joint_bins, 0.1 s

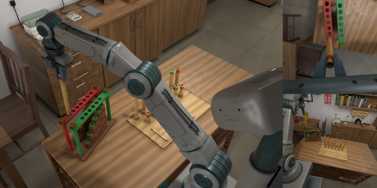R joints -8 40 13 40 -9 97 -88, 670 138 448, 6 1 -100, -97 -24 -6, 17. Torso joints 596. Base. Camera -96 516 1119, 49 -53 -69, -74 -68 0

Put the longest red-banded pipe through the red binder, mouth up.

127 127 128 133 127 123 129 24 128 128 128 128
